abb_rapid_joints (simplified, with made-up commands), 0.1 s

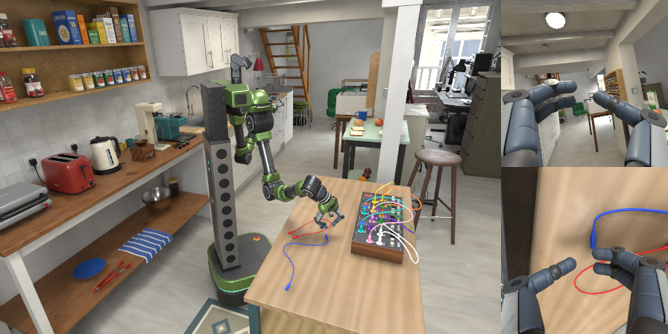R joints 81 16 107 41 -97 130, 242 -686 60, 9 -3 -100, -95 28 -10, 21, tips 0 -19 130, 12 18 131, -12 19 131. L joints 41 2 143 58 -53 29, 497 473 450, 69 52 51, 69 -69 -22, 21, tips 0 20 130, 12 -18 131, -12 -18 131. Torso joints 529. Base. Camera -446 -1693 877, 28 88 -39, 95 -32 -5
T_ROB_R: MoveAbsJ [81.3,15.7,107.0,40.8,-96.7,129.9], v10, fine, tool0;
T_ROB_R: g_MoveTo 20.8;
T_ROB_R: Set_thumb [0.0,-19.5,129.5];
T_ROB_R: Set_index [11.5,18.4,131.0];
T_ROB_R: Set_middle [-11.5,18.5,130.9];
T_ROB_L: MoveAbsJ [41.0,1.5,143.2,57.8,-52.6,28.8], v10, fine, tool0;
T_ROB_L: g_MoveTo 20.9;
T_ROB_L: Set_thumb [0.0,19.7,129.5];
T_ROB_L: Set_index [11.5,-18.3,130.7];
T_ROB_L: Set_middle [-11.5,-18.4,130.6];
Set_torso [528.5];
Set_base [0.0,0.0,0.0];

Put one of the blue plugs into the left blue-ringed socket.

T_ROB_R: MoveAbsJ [83.2,18.5,99.7,41.3,-98.2,133.6], v300, fine, tool0;
T_ROB_R: g_MoveTo 20.7;
T_ROB_R: Set_thumb [0.0,-19.8,129.6];
T_ROB_R: Set_index [11.5,18.3,131.1];
T_ROB_R: Set_middle [-11.5,18.4,130.9];
T_ROB_L: g_MoveTo 20.8;
T_ROB_L: Set_thumb [0.0,19.6,129.6];
T_ROB_L: Set_index [11.5,-18.2,130.8];
T_ROB_L: Set_middle [-11.5,-18.9,130.8];
Set_base [0.1,0.1,0.0];
